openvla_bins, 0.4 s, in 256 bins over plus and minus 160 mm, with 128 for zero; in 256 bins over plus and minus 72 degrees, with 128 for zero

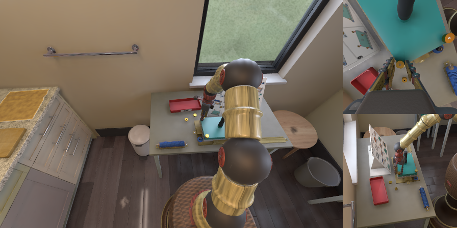R 233 20 1055, 0 60 80, -41 73 -54, 33. Base. Camera 951, 0 -60 -80

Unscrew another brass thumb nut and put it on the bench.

128 128 128 127 178 194 38 128 128 128
